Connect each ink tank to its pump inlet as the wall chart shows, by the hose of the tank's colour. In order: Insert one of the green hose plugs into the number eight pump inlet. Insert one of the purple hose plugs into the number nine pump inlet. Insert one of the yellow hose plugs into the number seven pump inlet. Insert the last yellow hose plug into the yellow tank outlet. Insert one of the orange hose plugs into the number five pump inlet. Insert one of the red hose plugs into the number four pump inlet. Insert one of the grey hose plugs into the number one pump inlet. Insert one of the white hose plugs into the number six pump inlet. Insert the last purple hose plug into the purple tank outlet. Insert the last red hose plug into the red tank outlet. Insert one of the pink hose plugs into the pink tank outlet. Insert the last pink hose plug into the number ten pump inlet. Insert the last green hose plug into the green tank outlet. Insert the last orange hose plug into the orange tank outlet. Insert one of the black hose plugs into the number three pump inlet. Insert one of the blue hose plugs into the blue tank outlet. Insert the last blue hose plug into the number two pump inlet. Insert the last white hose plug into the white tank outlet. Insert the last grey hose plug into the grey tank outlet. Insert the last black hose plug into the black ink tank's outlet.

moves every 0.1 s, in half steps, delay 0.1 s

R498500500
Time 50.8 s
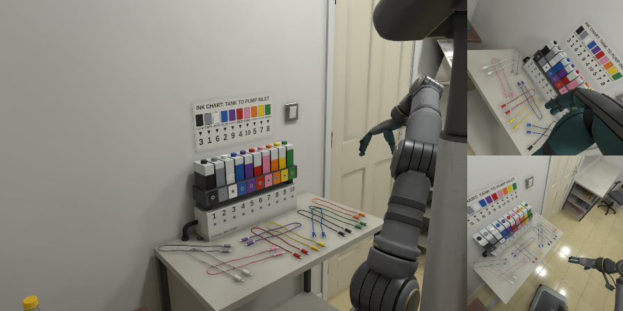C516 R599574496500600500426500567081t513490603i518589604m503590605e584556418

B501498500
B502493498
B505485496
B507477495
B510469493
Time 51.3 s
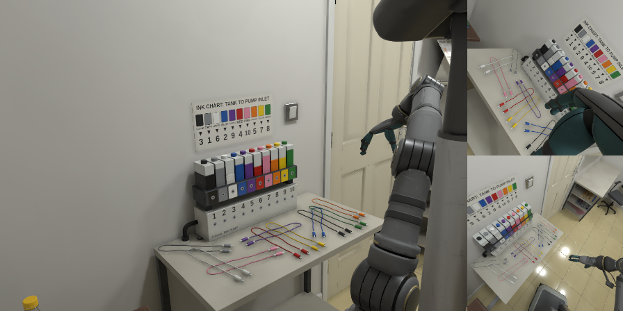C516 R601574499500600500426500568081t513490603i518589604m503590605e586556420

B512462492
B514455490
B516449489
B517443487
B519438486
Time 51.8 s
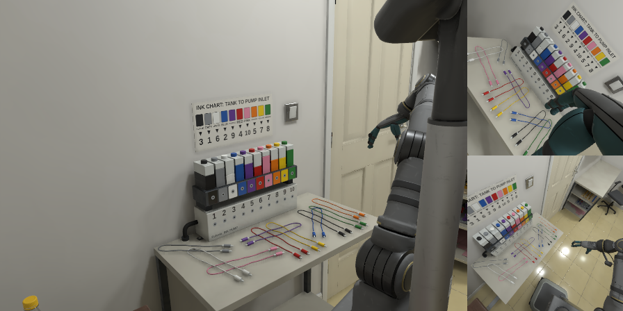C516 R614574519500600500429500570081t513490603i518589604m503590605e596556439

B520434485
B521432485
B521429484
B522427484
B523426483
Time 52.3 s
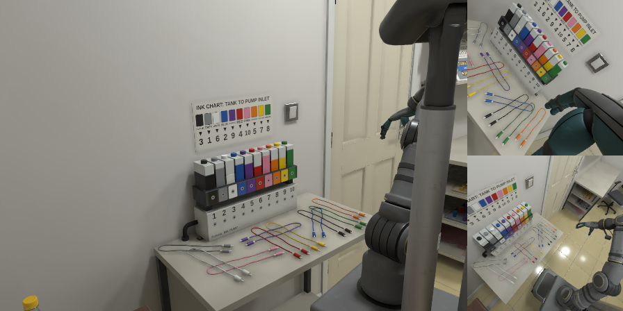C516 R637574549500600500432500574081t513490603i518589604m503590605e614556469

B523427483
B522428484
B521430485
B520433485
B519437486
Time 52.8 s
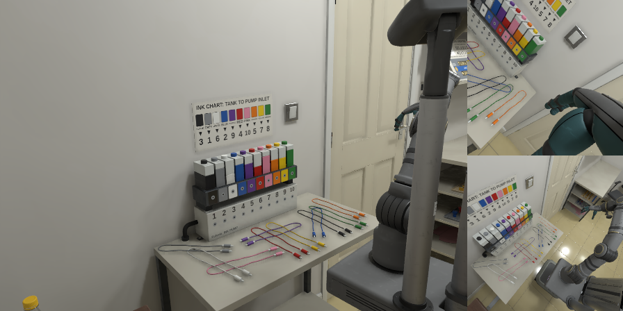C516 R664574580500600500437500577081t513490603i518589604m503590605e635556501

B518442487
B517447488
B515453489
B513459491
B510466492
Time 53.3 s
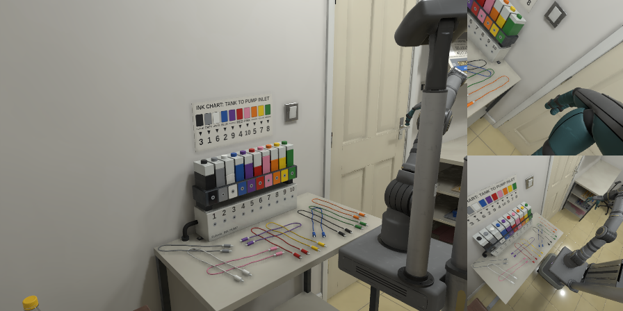C516 R684574602500600500440500580081t513490603i518589604m503590605e654556525

B508474494
B506482496
B503490498
hold
hold
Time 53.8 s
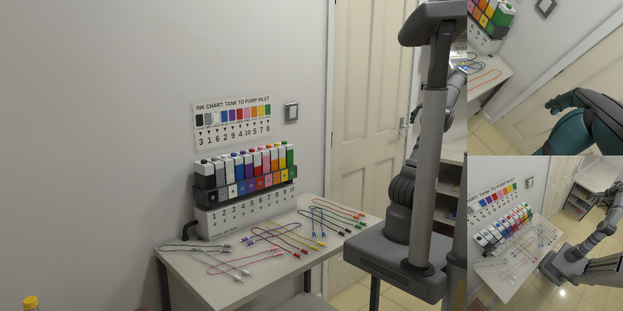C516 R692574610500600500441500581081t513490603i518589604m503590605e662556535

hold
hold
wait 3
Ri499500500m500496500
Ri498500500m500476497
Ri496500500m501455480
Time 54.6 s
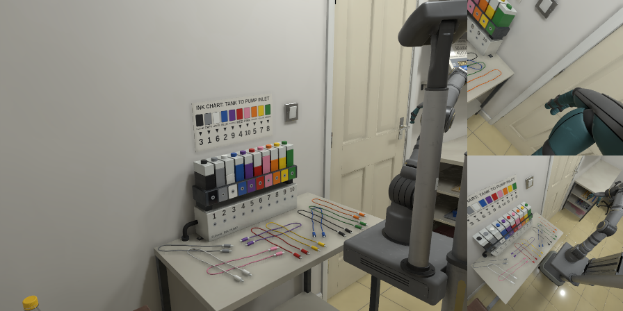C516 R692574609500600500441500581081t513490603i518589604m503589605e662556535

Ri496500500m501455466
Rm501472462
Rm501490476
hold
Rm500500496
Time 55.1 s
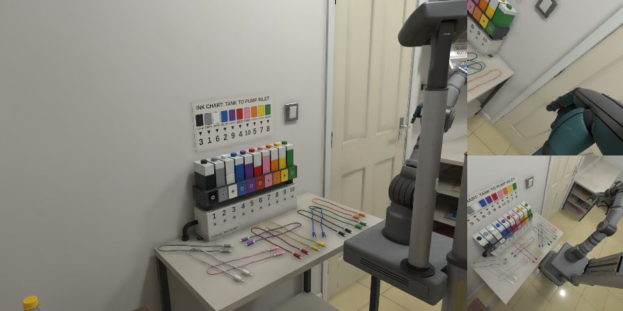C516 R692574609500600500441500581061t513490603i513588604m505537566e662556535

R497500503500502500500t500502501i500498501m500500498
R486508510500512508500t500507501i500493499
R469518518501526520500t500510498i500488494
R451532529500542535500t500512494i500487489
R437540536501556545500i500489488
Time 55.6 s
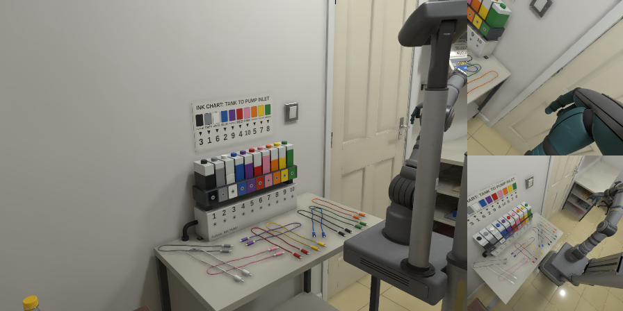C516 R690576610495600500447497585051t512494604i513579604m505537562e660555534

R429548538500566549500i500490492
R427550537499570552500t497498492i501490496
R426552535499572554500i501491499
R426554535499572554500t499499488i501495500
R427556531499572554500t499506492i500495500
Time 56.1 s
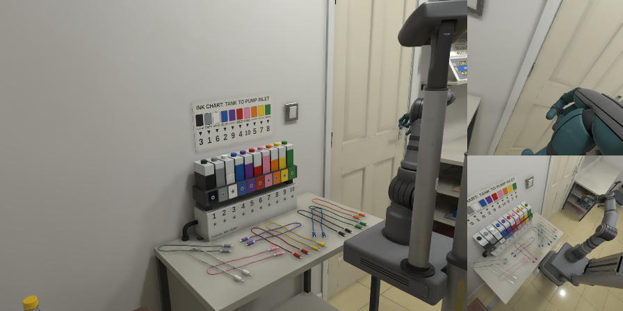C516 R674586619461591511496487599030t514507599i514562591m505537562e647549527

R426556527497570554500t500510495i500496500
R427558522497570554500t501510497
R427562520495570555500t501510499
R425564515498572548500t500503499i500498499
R424566509498576542500t500506498i502490496m500500498e432506467
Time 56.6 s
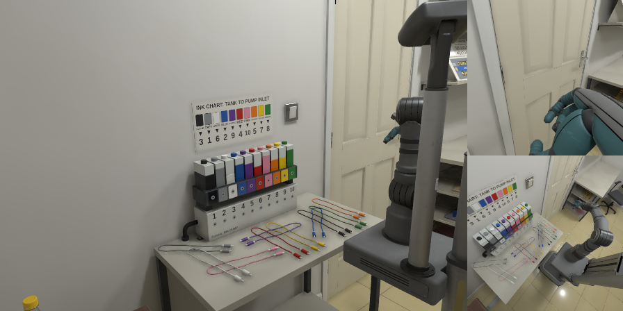C516 R658597625440572535548497588018t514516591i514556592m505537562e632547520

R426570500499580535500t500501500i500499500m500500501e432510466
R428572493497582536500t501503500i500502501m500500501
R434574483499580539500t501501501i499505502e449512478
R438572476500578543500e454512489
R447576468500576549500e470508497
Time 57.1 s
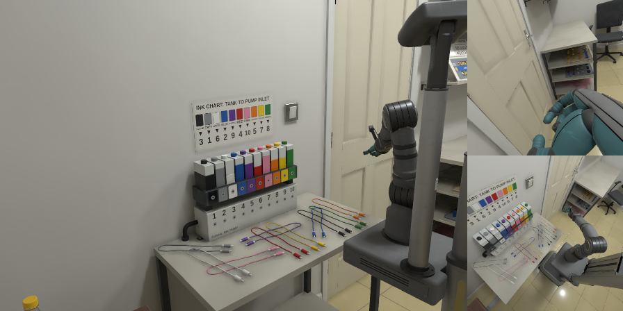C516 R640613626453552572588524540011t514523590i515555591m505537563e619549513

R452574465499574554500e498500507
R457568461497572554500
R461562460493570555500
R467556459488572552500
R469554458485576549500
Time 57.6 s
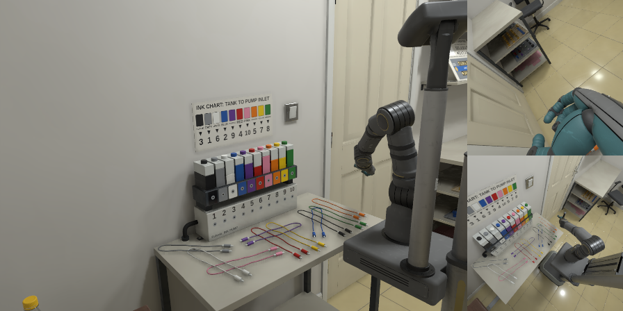C516 R631628618483540590579560488011t515523591i515556592m505537563e618550515

R473550457483580546500e617494590
R476546461480580542500e633508611
R481540464476582535500e618526617
R481540466468582531500
R484540467463582526500
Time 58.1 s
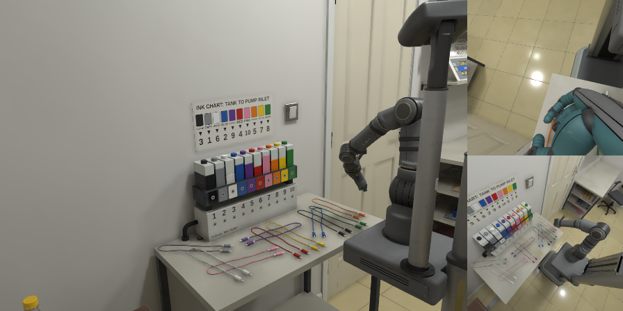C516 R626639608522552582533575443011t515523591i515556592m505537563e640549533

R486540468461580524500
R488540470455578519500
R490540469451576516500
R493540471447574511500
R493542473445572510500
